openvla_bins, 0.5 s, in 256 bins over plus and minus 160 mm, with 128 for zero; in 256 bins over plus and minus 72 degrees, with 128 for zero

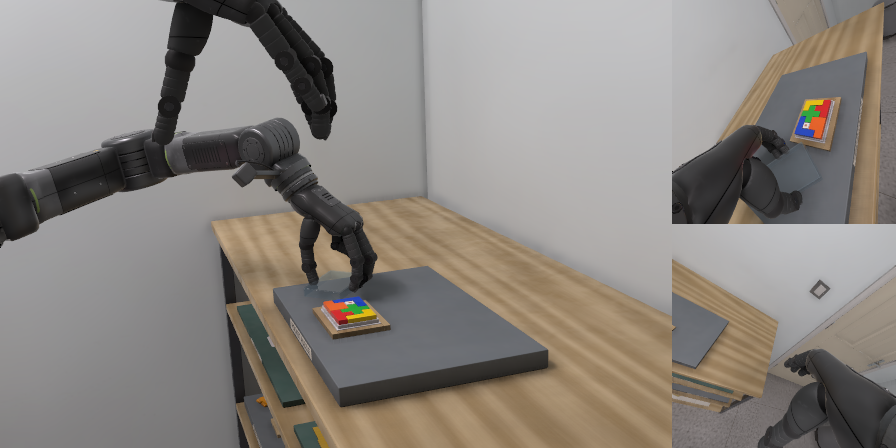R -71 -75 572, 6 97 24, 100 -6 2, 96, tips 15 -12 123, 21 106 124, 4 106 125, -13 107 122, -28 104 102. L -2 80 1114, 6 97 24, -89 -6 45, 54, tips 15 -12 124, 24 -81 125, 6 -81 125, -10 -41 57, -22 -41 52. Camera 401, -6 -97 -24

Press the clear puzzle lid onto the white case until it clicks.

128 128 127 128 128 128 255 128 128 128 128 128 128 128 128 128 128 128 128 128 128 128 137 129 63 120 70 108 104 128 128 128 128 128 128 128 128 128 128 125 126 128 128 128
